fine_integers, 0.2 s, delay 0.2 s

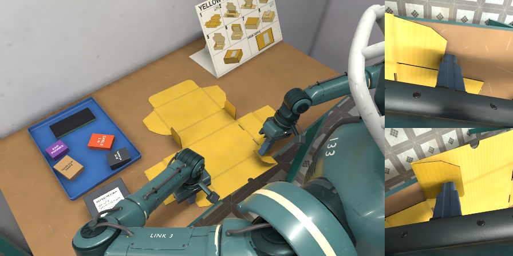R 354 -91 44, 1 42 -91, 0 91 42, 0. L 355 192 12, 0 -1 -100, 1 100 -1, 0. Base. Camera 3 415 879, 52 -34 -78, -55 -83 -1
35378,-9085,4439,6,30588,6656,0,35534,19196,1203,-231,-31400,84,0,0,0,0

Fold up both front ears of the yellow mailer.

35392,-7394,1777,13,30535,6778,30,35450,18533,1105,-281,-31391,241,40,0,-4,-1
